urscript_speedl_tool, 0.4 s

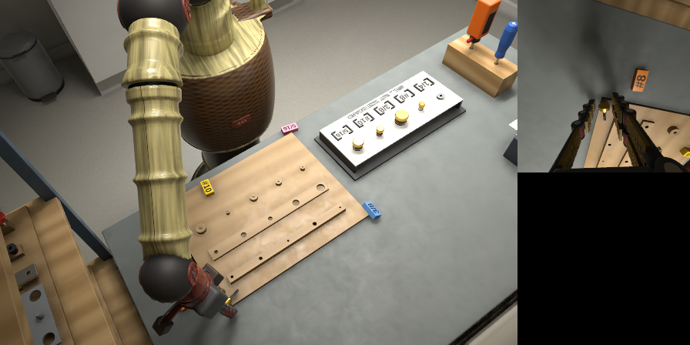R -157 856 277, 13 98 15, -75 0 66, 34. Base. Camera 891, -8 81 58, 100 9 0

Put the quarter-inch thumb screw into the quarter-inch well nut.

speedl(in_tool([-0.001, 0.001, 0.001, 0.00, 0.00, 0.00]), a=5)
rq_move(255)
set_base([0.000, 0.000, 0.000])
